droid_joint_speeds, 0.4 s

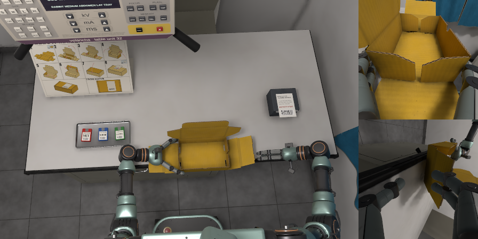R joints 4 40 72 101 -91 -111, 430 -323 852, 7 87 -49, -12 49 86, 43, tips 0 -31 146, 12 29 147, -12 30 146. L joints 7 3 75 77 -88 -7, 454 34 839, 1 -96 -28, -100 -1 1, 126, tips 0 79 144, 12 -78 144, -12 -76 146. Torso joints 738. Base. Camera 128 66 2234, 33 -2 -94, -5 -100 1

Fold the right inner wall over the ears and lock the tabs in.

[-0.03, -0.06, 0.09, -0.05, 0.05, 0.06, 0.65, 0.000, 0.000, 0.000, 0.000, 0.000, 0.000, 0.000, 0.000, 0.000, 0.00, 0.00, 0.00, 0.00, 0.00, 0.00, 0.02, 0.000, 0.000, 0.000, 0.000, 0.000, 0.000, 0.000, 0.000, 0.000, 0.000, 0.000, 0.000, 0.000]
